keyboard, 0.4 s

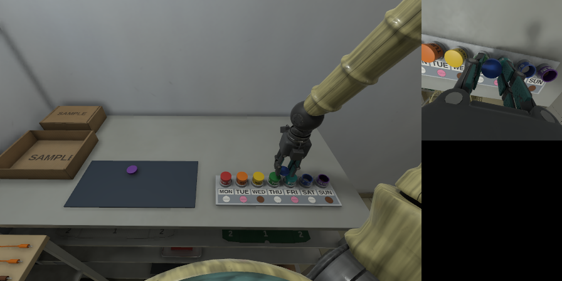R 270 545 449, -1 100 -1, 99 1 -11, 38. Base. Head -24 42. Camera 638, 0 67 74, 100 0 0

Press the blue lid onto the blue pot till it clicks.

> d74 f5 s7 x38
